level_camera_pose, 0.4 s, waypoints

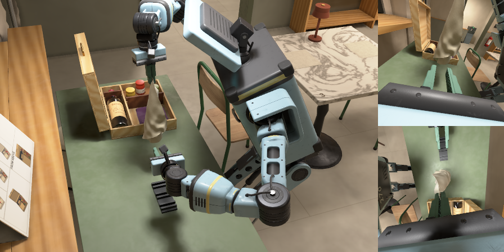R -107 803 1270, 8 99 -12, -90 2 -43, 2. L -68 994 1105, -30 21 93, 95 1 30, 25. Base. Camera 1192, 2 62 78, 100 -3 0
R473701567508599488410502457002 L483749526470521593595501530025 B500500500

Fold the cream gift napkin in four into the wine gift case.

R473701567508599488410502457005
